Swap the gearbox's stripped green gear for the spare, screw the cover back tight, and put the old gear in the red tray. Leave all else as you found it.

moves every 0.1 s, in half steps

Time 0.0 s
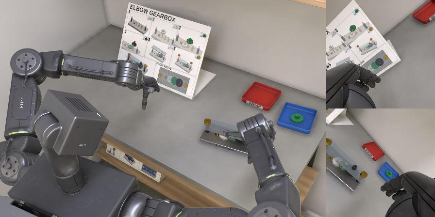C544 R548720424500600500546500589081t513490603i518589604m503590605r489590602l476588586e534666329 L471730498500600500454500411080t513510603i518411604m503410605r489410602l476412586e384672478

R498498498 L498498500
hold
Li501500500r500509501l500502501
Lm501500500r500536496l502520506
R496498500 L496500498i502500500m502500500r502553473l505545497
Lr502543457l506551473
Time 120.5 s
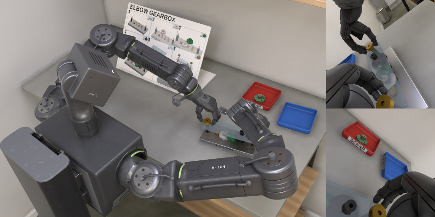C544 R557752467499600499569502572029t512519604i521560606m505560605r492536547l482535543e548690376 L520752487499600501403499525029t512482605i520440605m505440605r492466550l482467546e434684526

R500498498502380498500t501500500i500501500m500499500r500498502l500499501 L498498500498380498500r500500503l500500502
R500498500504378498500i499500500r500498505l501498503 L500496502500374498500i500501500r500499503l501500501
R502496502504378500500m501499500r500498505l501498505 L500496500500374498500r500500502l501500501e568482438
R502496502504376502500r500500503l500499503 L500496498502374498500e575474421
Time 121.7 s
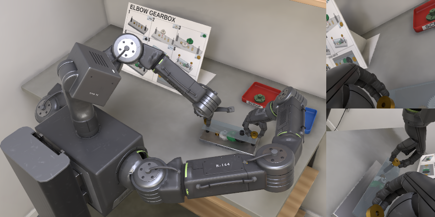C544 R558751467499600501412499547021t513521605i520555606m506555605r492534555l482533550e551700391 L520752487501600500504500400021t512480604i520446606m506445606r492466556l482467550e459672491

Rt502522493i499490497m499491496 Lt502482496i499506498m499508497r500500497l500500498
Rl500500498 Lt502476493i498510496m499511495
R496496500500512500500t502521493i498490497m500491497r500500498l500500498 L496498498500512500500t502479493i498511496l501500498
R496498502498550498500t502520493r500500498 L494500500500550502500i498512496m500512495r500500498l501499498e481512551
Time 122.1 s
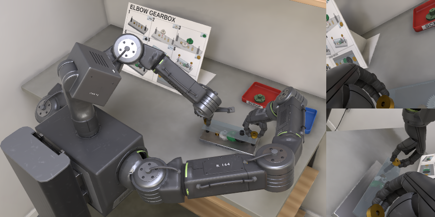C544 R558752467499600500412499548018t512523604i520554605m505554605r492534552l482533547e551700391 L520752487501600500502500400018t512476604i520446605m505446606r492466553l482467548e459672491

R496498502498590498500t502518494i498492497m500493497r500500498l500500498e495488429 L496498500500590502500r500500498e459534602
R496498500500614500500r500500498 L496498500500614500500r500500498l500500498e445560631
R498498500502622500500t502519494i499490497m500492497r500500498l500501498 L498498500500620498500
R498496500502622500500t502521493r500501498 L498498500500622498500r500500498l500500498
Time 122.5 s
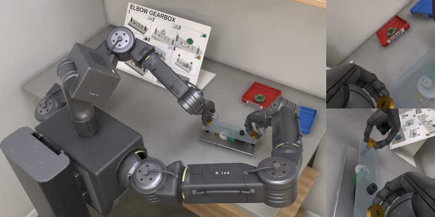C544 R558752467500600499457501590018t513523604i520554605m505554605r492533550l482534545e549697377 L520752487499600500443500418018t513476604i520446606m505446606r492466551l482467546e451678510

R498496500502622500500l500501498 L498498498500624498500
R496498502502620500500t502520493m500491497 L498498498498624500500
R496498502502620500500r499501499l500501499 L498498498498622500500t500480493r499499498l500499499
R498496502502618500500 L496498498498618498500
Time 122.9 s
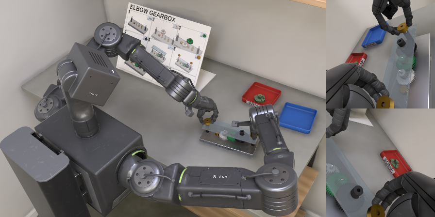C544 R558752467499600499531501595018t511523604i521554605m505555605r492535548l482535543e547694371 L520752487499600500402499480018t512476604i520446605m505446606r492466549l482466544e439682523

R498496502502616498500 L496498498498614498500
R500496500500614498500 L498498500498612498500
R500496500500614498500t504521493r500501499e506468587 L498498500498612498500t504480494r500499499l500499499
R498498502498616498500e499448608 L498498500498616498500
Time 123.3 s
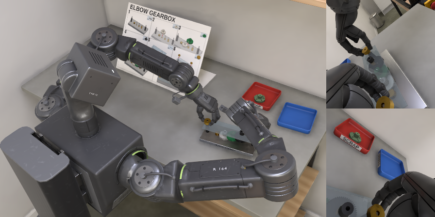C544 R558752467499600501585501552018t511523604i521554605m506555605r491535547l482535543e548690380 L520752486499600501412499548018t511477604i520447605m505446606r491465548l482465543e434692529

R498498500498618498500t504518495i498492498m499492497e484426623 L498498498498618498500t503482494i498508497m500510496
R500496500498592498500t502508498i499497499m500496499e479432605 L496498498498592498500t500492498i499504499m500504499
R500496498496554498500t500499500i500501500m501500500r500499501 L496498496498554498500t498500500i500499500m500499500r500501501l500501501
R498496498498506498500t500499500m501501500e486470523 L496498498500506498500t498500500m500498500
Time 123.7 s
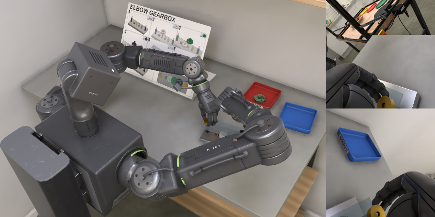C544 R558752467499600501600501498020t511522604i521554605m506555605r491536547l482535543e546679397 L520752486500600500453500588020t512479605i520446605m505446606r491465547l482465543e440704527

R498498498498468500500t501499500i500502500m500502500e493484489 L496498498500468500500t498501500i500498500m500497500
R496498498498432500500t501499500i500503500m500503500 L496500500502430500500t499501499i500497500m500497500
R496498500498402500500t500498500i500504500m500504500e516546409 L498498500500402500500t499503499i500496500m500496500e467420508
R496500500500388500500e521584391 L498498498500388500500
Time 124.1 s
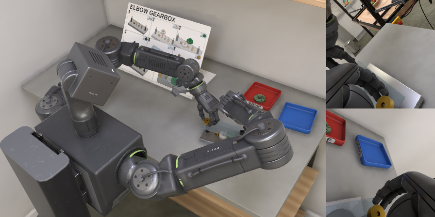C544 R558752467499600500595501532026t511520605i521557605m506559605r491535548l482535543e546679389 L520752487500600501425499566025t511481604i520443605m505442606r491465548l481466544e435697529

R500500496502388500500t500499500m500501500r500500501l500500501e515592395 L496498498498388498500t501501500i500497500m500497500r500500502l500500501e496388474
R502498494502388500500t501500500r500500503l500498504e504574414 L496498498498388498500m500499500r500502503l500500503e510430473
R500498496502384500500r500499503l500499503 L496498500498384498500t502499501r500501505
R500498500502378500500t501500500i499500500m499500500r500498503l501498504 L498498502500378498500l501501504
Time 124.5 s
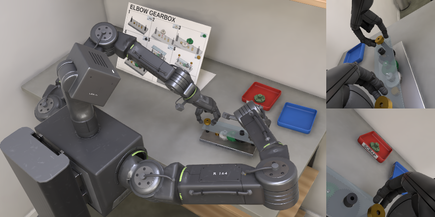C544 R558752467499600498551502586028t512519605i521559605m506560605r492535550l481534546e547693373 L520752486499600500400499502029t511482604i520440605m505440606r492467551l481466546e436682525

R500498500504376500500r500499504l500500502 L500496502500376498500t501499500r500499503
R502498500504376500500 L500496500502374498500r500500502l501501502e571478433
R502496500504376500500r500501503l500500501 L500498498502374498500e576474417
R498496502504376502500l500500501 L498498500502374500500r500500501l500500501
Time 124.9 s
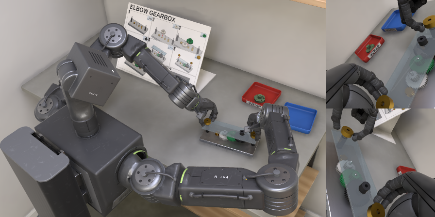C544 R558752466501600498477502597028t512519605i520559605m505560605r492534554l481534548e548697374 L520752486500600499427499431028t512481604i520440605m505440606r492467555l482467549e447678514

R496496502502374504500r500500501 L496498500502374502500l500500501e573480397
R494496504502386504500t501505500i500495500m500495500l501499502 L494498500502386502500t500496500i500505500m500506499e562466386
R494496502502406502500 L496496498502408500500e550462387
R494498500502438502500t500505500i500495500m500494500 L496496496502438500500t500496500i500505500m500506500e532478418
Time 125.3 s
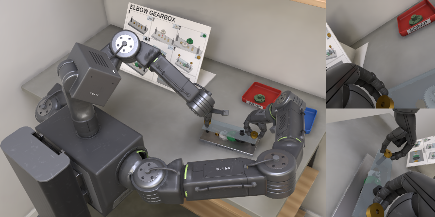C544 R558752467500600500419500558022t513522605i520557605m505556606r492534555l482533550e551700388 L520752487501600499489500401022t512479604i520444605m505444605r492466555l482467550e458673496

R494498500500468500500t500501500i500499500m500499500 L496496496502466500500t500501500i500506500m499500500
R496498500t500508498i499496499m500496498r500500499l500500499 Lt501497499i499503499m500503499
Rt501516495i499492498m500493497r500500498l500500498 Lt501489497i499506498m500507497r500500498l500500499
Ri499493498m500494497r500500497l501500498 Lt502481494i498509496m500510496l500500498
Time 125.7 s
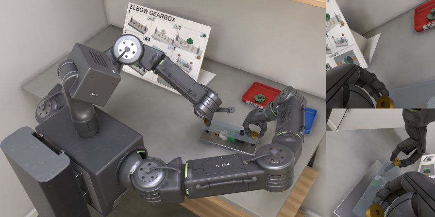C544 R558752467500600500411500546020t513523605i520556605m505555605r492534555l482533549e551700391 L520752487501600501504500400020t512477604i520445606m505444605r492466555l482467550e459672490

R496496500500500500500t501516496i499492498m500493498l501500498 Lt502480494i498511497m499510496r500500497l501500498
R496496500500522500500t501515496r500500498l501500498e499494486 L496498498500524502500t502488497i499508498m499507497l501500498e492504524
R496498500500564500500r500500498l500500498 L494498500500564502500t502488497m500508497r500500498l501500498e473516570
R496498498498600500500m500493497r500500498l500500498 L494498500498600500500i498509497r500500498l500500498e454538613
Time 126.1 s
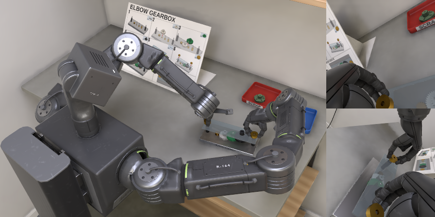C544 R558752467500600500419500559019t512523605i520555605m505555606r492533552l483533547e551699388 L520752486500600500489500401018t513476604i521445606m505445605r492466552l483467547e458672495

R498498498500618500500t502516495i499492498r500500498l500500498 L496498500498616500500t500488496r500500498l500500498e439556630
R498498500500622500500t503518494i499490497m500491496r500500498 L498498500500622498500t499486496i498510497m500508497r500500498l500500498
R496496498502622500500t503520493r500500498l500501498 L498498498500622498500t499484494i498511496m500509496r500500498
R496498498502622500500t503521492i498489496m499490496r500501498 L496498498500624498500t500482494m500509496r500499498l500499498
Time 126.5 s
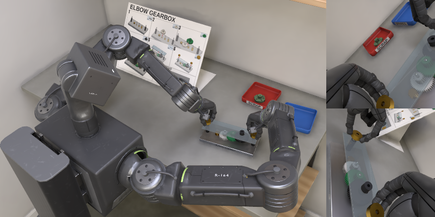C544 R558752467500600498481502598018t512524604i521555605m505554605r492533549l482533544e548696374 L520752486500600500425500434018t513476604i520445605m505445605r492467549l482467545e447680515

R494498500502622500500t503521493 L496498500500624500500
R494496500502620498500t504520493l500501499 L496498500500622498500i499510497e443520550
R496496502502616498500 L496498500498618498500
R498496502502614498500t505520493r500501499 L498496500498614498500m499510496r500499499l500499499
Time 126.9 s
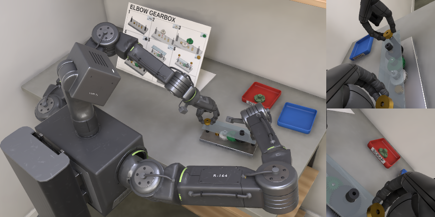C544 R558752466499600499552502585018t511524604i520555605m504554605r492534548l482534543e547693372 L520752486499600501400499504018t512476604i520446605m505444605r492466548l482466543e436683525

R498496502500614498500 L498496500498612498500
R498496502500614496500e506466593 L500498500498612498500
R498496502498616498500e497446612 L498498500498616498500
R498496502498610498500t504515496i499492498m501494498r500501500e482424621 L498498500498612498500t501487496i499506498m501506497r500499500
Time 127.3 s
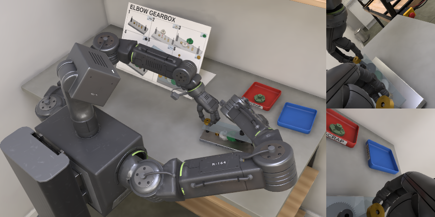C544 R558752466498600501595501531018t511524604i520555605m504554605r492535547l482534543e548687386 L520752487499600501426499567018t512477604i520446605m504446605r492465547l482465543e436698529

R498496500498580498500t501505499i500498499m500498499r500501500e478432595 L498498498496580498500t500496499i500502499m500501499r500499500
R498496500498540496500t501500500i500501500m500501500r500499500 Lt499500500i500499500m500499500r500501500
R498496500498494498500t501499500i500502500r500499500e489476511 L498498498500494500500t499501500m499498500r500501500
R498496500498458498500t501499500i500503500m500501500e495488478 L498498498502456500500t499501500i500498500m500497500
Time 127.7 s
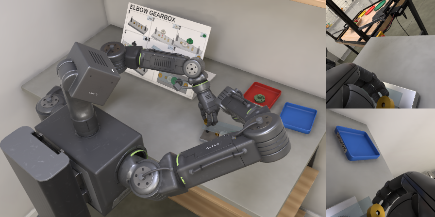C544 R558752467499600501600501497021t510522605i521556605m504556605r492535547l482534543e546678397 L520752487501600499453501588021t513479604i520445605m504445605r492465547l482465543e439704527

R498498500500420500500t501498500i500503500m500502500 L498498500502420500500t499501499i500497500m500497500
R496498500500396500500t501498499m500503499e517556401 L496498500500396500500t499501499
R496500498500388500500e519590389 L496498498498388498500t500501500
R500498496502388498500t500499500m500501500e511588400 L496498496498390498500i500499500m500499500r500500502l500500502e502398470
